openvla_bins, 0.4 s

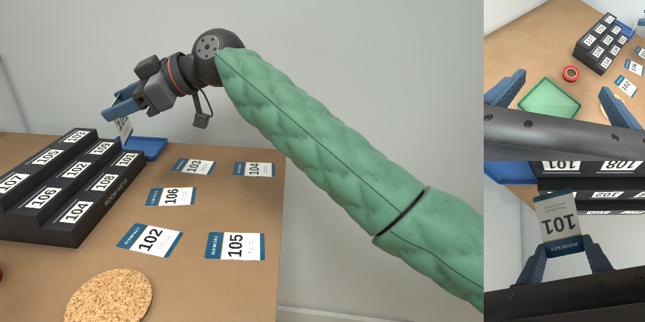R -224 -101 556, -90 29 32, -5 66 -75, 53. L -332 47 177, -30 18 94, 93 -15 33, 110. Camera 338, -1 -87 -50

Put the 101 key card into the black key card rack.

115 134 135 94 138 144 117 128 128 128 128 128 128 255
